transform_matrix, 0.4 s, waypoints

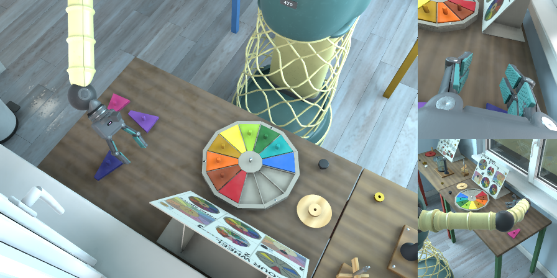R 857 -196 892, 12 77 -63, 99 -16 0, 65. Camera 1171 335 1977, -39 -28 -88, -53 85 -4
matrix: 0.096 0.988 0.123 0.857 0.618 -0.156 0.771 -0.196 0.780 0.002 -0.625 0.892; gripper: 0.065

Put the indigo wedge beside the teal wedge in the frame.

matrix: -0.066 0.995 -0.079 0.914 0.612 0.103 0.784 -0.273 0.788 0.003 -0.615 0.882; gripper: 0.068
